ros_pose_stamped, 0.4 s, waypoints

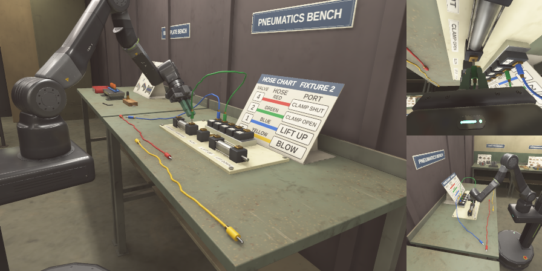R 610 -56 103, 7 -65 -76, 99 10 0, 13. Base. Camera -108 -986 356, 62 73 -29, 77 -64 3
pose: {position: {x: 0.6099, y: -0.0557, z: 0.1029}, orientation: {x: 0.629, y: 0.696, z: -0.232, w: 0.257}}
gripper: {position: 0.0134}
base: {forward: 0.0000, left: 0.0000, turn_left: 0.000}

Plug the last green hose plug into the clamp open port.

pose: {position: {x: 0.6097, y: -0.0563, z: 0.0840}, orientation: {x: 0.630, y: 0.697, z: -0.230, w: 0.253}}
gripper: {position: 0.0004}
base: {forward: -0.0001, left: 0.0001, turn_left: 0.000}
